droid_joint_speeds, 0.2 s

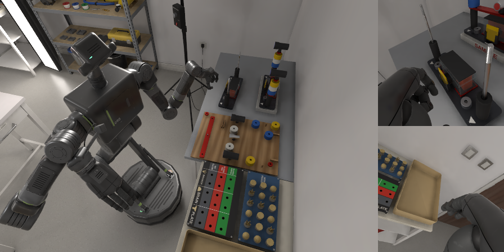R joints 98 64 -48 115 -95 109 -134, 380 -307 450, 0 0 -100, 100 0 0, 96, tips 15 -12 123, 21 106 124, 4 106 125, -13 107 122, -28 104 102. L joints 13 9 54 131 -11 -103 36, 270 561 158, 38 2 -92, 3 -100 -1, 31, tips 16 -14 109, 16 -78 108, 7 -43 75, -10 -40 66, -21 -39 59. Torso joints 382. Base. Camera 743 -402 1126, -36 50 -79, 84 54 -5

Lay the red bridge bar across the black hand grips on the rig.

[0.00, 0.00, 0.00, 0.00, 0.00, 0.00, 0.00, 0.00, 0.000, 0.000, 0.000, 0.000, 0.000, 0.000, 0.000, 0.000, 0.000, 0.000, 0.000, 0.000, 0.000, 0.000, 0.000, -0.12, -0.09, -0.28, 0.17, 0.27, -0.15, -0.36, 0.71, -0.001, -0.004, -0.010, 0.001, 0.009, -0.006, 0.001, 0.001, -0.006, -0.005, 0.002, 0.003, 0.000, 0.000, 0.000, 0.000, 0.000, 0.000, 0.00]
